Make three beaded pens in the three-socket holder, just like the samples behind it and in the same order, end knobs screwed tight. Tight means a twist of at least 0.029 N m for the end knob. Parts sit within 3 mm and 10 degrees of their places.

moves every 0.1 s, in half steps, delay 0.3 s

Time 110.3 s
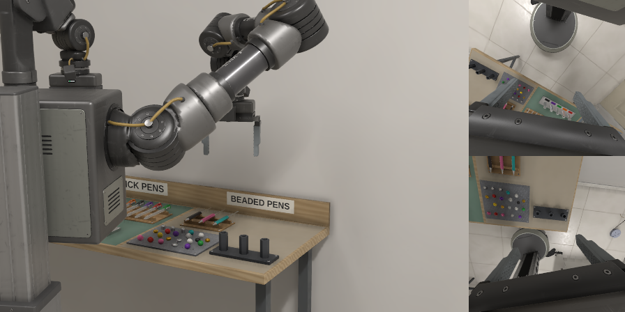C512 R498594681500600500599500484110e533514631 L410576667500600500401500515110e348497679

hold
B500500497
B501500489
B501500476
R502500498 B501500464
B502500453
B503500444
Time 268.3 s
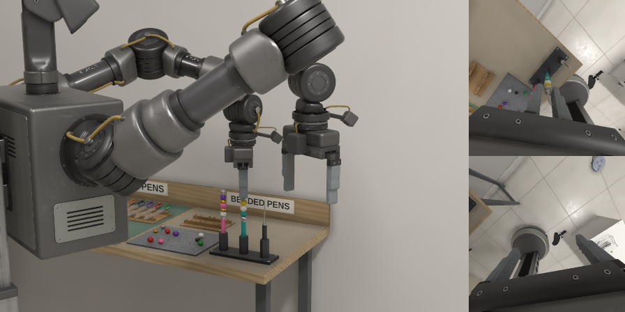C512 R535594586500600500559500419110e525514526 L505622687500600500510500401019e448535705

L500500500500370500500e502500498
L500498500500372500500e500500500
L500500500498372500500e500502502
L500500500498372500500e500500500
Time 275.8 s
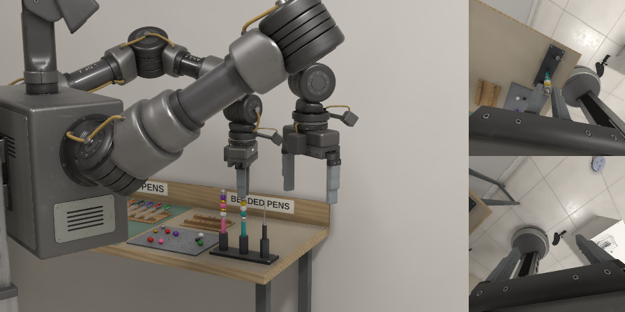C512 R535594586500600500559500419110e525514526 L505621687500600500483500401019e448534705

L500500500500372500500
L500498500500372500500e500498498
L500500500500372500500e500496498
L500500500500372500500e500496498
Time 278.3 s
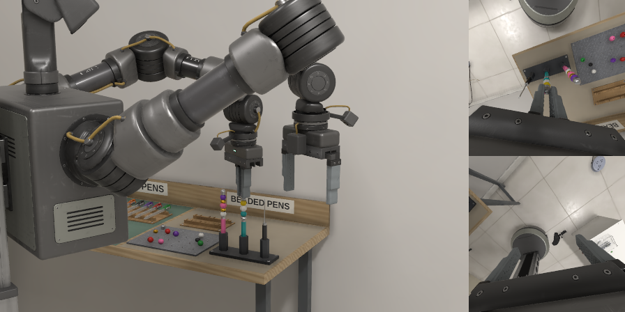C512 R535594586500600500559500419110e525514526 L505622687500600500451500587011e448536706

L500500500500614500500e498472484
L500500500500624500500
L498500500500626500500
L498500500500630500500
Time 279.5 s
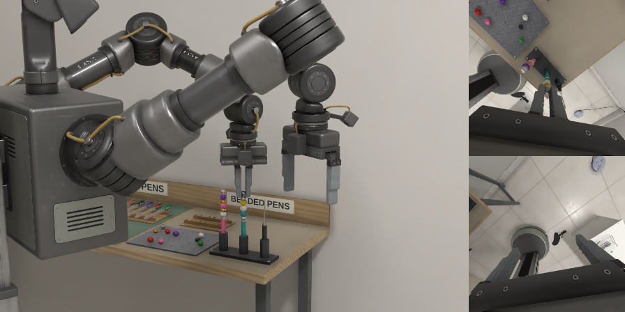C512 R535594586500600500559500419110e525514526 L505621687500600500599500489011e447526699

L500498500500630500500e498498500
L500500500500630500500e500498498
L498500500500628500500e498498500
L498500500500628500500e500498500
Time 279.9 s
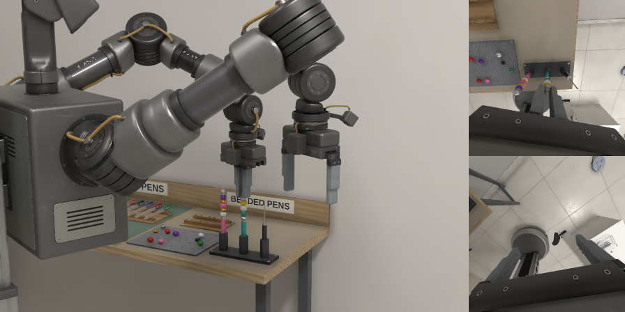C512 R535594586500600500559500419110e525514526 L505622687500600500564500423011e447526699

L500498500500628500500e498500502
L500498500500628500500e500500500
L500500500500628500500e500504502
L500500500500628500500e500500500
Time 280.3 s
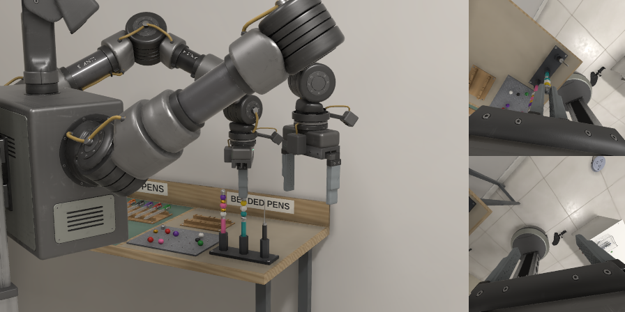C512 R535594586500600500559500419110e525514526 L505622687500600500481500402011e447525699

L500500500500630500500e500498498
L498500500500628500500e500500500
L498500500500624500500
L500500500500608500500
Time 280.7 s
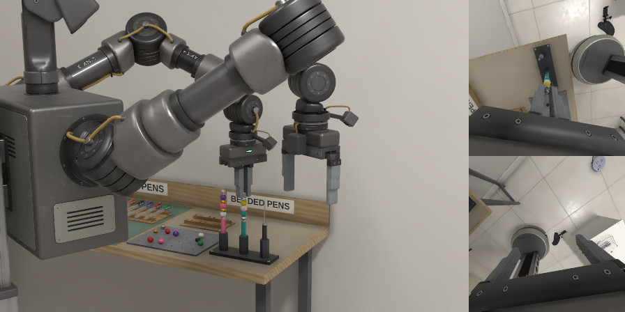C512 R535594586500600500559500419110e525514526 L505622687500600500413500451011e447526699

L500498500500582500500
L498498500500548500500
hold
L498500502500504500500
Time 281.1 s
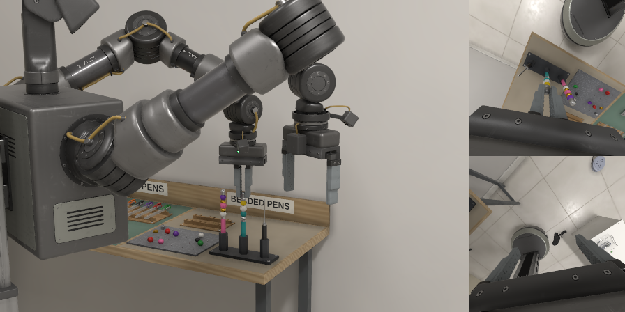C512 R535594586500600500559500419110e525514526 L505622687500600500408500538011e447523697

hold
hold
L500500500500500500510
L500500500500500500508
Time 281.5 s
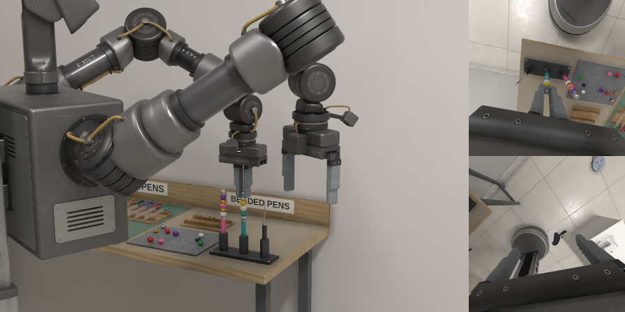C512 R535594586500600500559500419110e525514526 L505621687500600500414500551011e447523697

hold
hold
L500500500500498500500
L500500500500478500500
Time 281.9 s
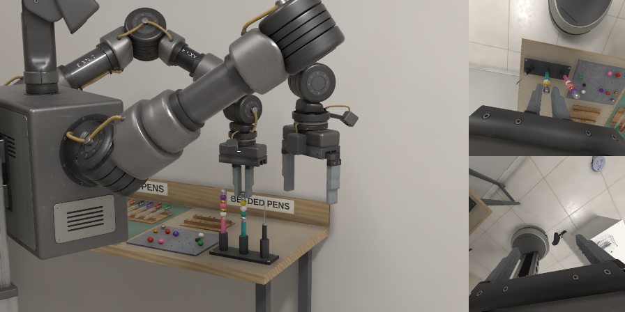C512 R535594586500600500559500419110e525514526 L505621687501600500414501551019e447523697

L500500500500450500500
L500500500500416500500
L500498500500390502500
L500500500500376502500
L500500500500372500500
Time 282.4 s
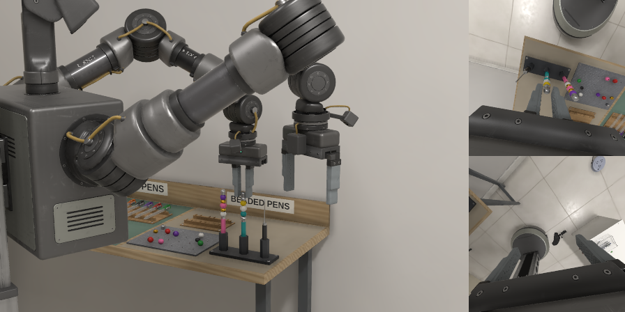C512 R535594586500600500559500419110e525514526 L505622687501600500407501538019e447524698

L500500500500372500500
L498498500500370500500
L498500500500370500500
L500500500500372500500
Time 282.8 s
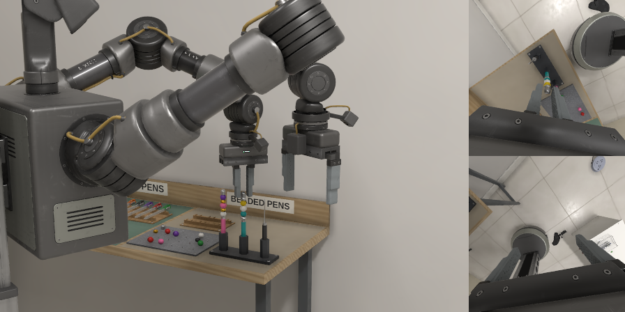C512 R535594586500600500559500419110e525514526 L505622687500600500408500461019e447529702

L500500500500372500500e502510504
L500500500500374500500e500494496
L500500500500372500500
L500500498500370500500e502504500
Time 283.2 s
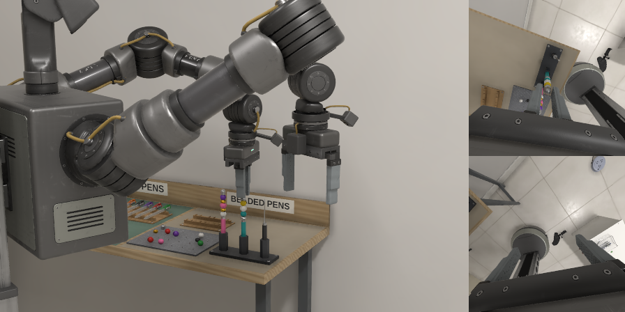C512 R535594586500600500559500419110e525514526 L505621687500600500473500404019e448535705

L500500500498370500500e500496498
L500500500500372500500e500494496
L498500498500372500500e500498498
L498500500500372500500e502506502
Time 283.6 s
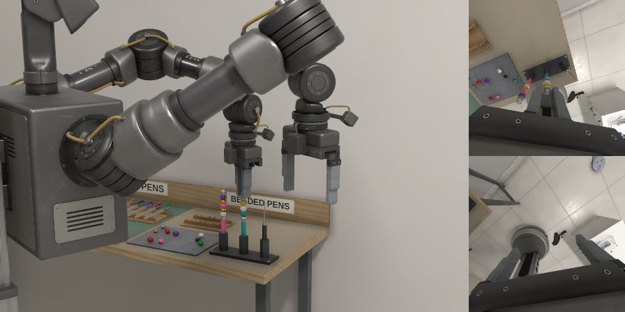C512 R535594586500600500559500419110e525514526 L505622687501600500556500417019e448535705

L500498500498372500500e500500500
L500500500498370500500e500496498
L500500500500370500500e500498498
L500500500500372500500e500500500
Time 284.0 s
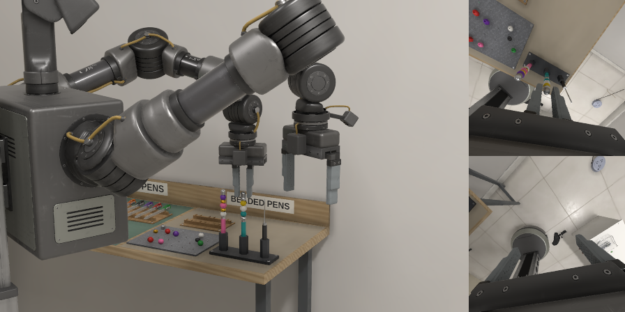C512 R535594586500600500559500419110e525514526 L505621687501600501599499490019e448535705

L498500500498372500500e500502502
L500500500498370500500e502502500
L500500500498370500500e500496498
L500500500500372500500
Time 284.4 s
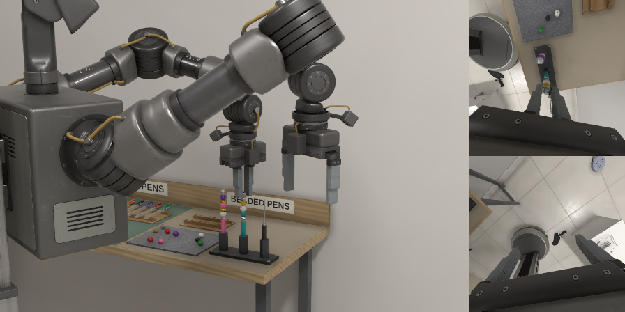C512 R535594586500600500559500419110e525514526 L505622687501600501571499570019e448535705

L498498500500390500500
L498500500500410502489e502516506
L500500502498446500500
hold
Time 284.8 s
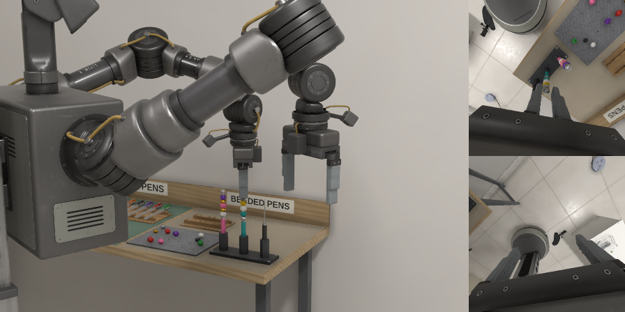C512 R535594586500600500559500419110e525514526 L505621687501600500492500600019e448535705

L500500500500496500500
hold
L500500500500500500496
L500500500500500500504
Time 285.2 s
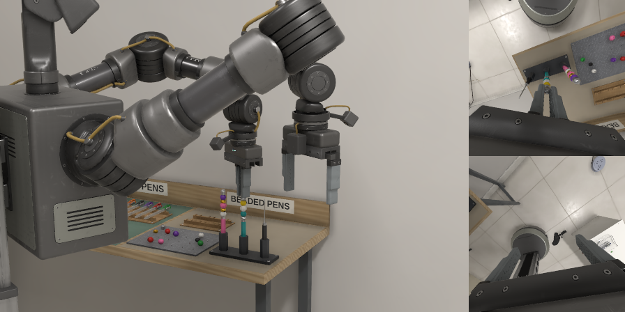C512 R535594586500600500559500419110e525514526 L505621687500600500451500587012e448537706

hold
hold
hold
hold
L500500500500528500500
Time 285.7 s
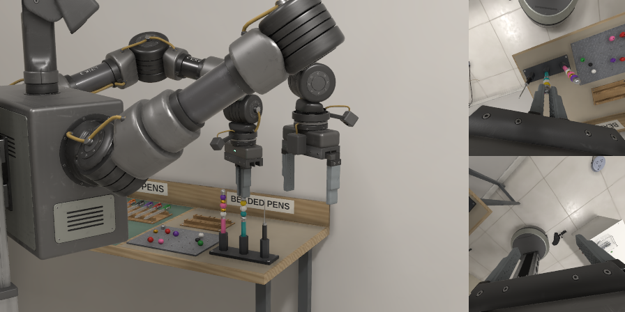C512 R535594586500600500559500419110e525514526 L505621687500600500451500587011e448537706

L500500500500558500500
L500500500500592500500
L498500500500614500500e496474488
L498500500500626500500
L498500500500626500500
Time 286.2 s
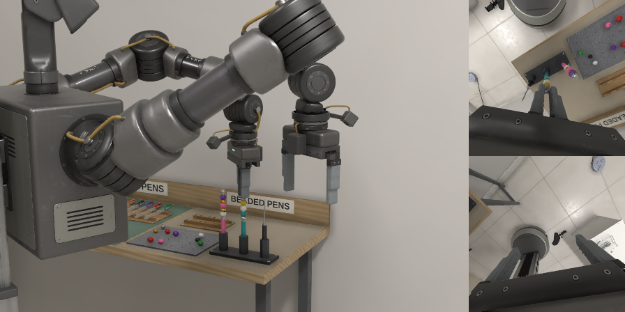C512 R535594586500600500559500419110e525514526 L505621687500600500474500597011e448536706

L500500500500626500500e496470482
L500500500500630500500
L500500500500630498500
L500500500500628498500
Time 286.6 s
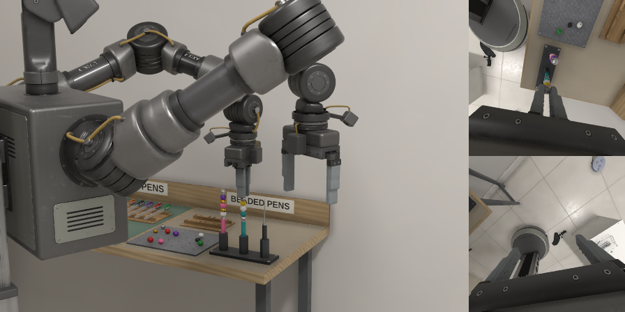C512 R535594586500600500559500419110e525514526 L505621687500600500555500584011e448531703

L500500502500628500500e498490494
L500500502500628500500e500496496
L500500500500628500500e500502502
L500500500500630500500e500500500
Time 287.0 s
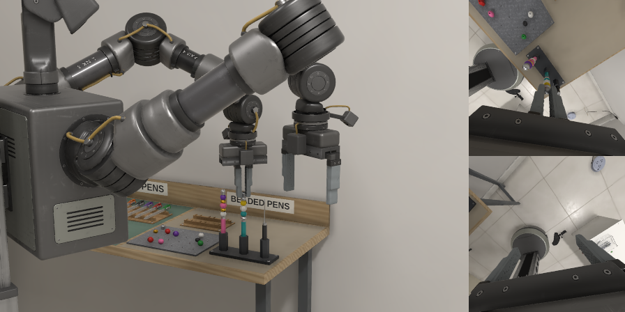C512 R535594586500600500559500419110e525514526 L505621687500600500599500510011e447526699

L500500500502628500500e500498498
L500500500500628500500e500498498
L498500500500628500500e500502502
L498500500500630500500e498502504
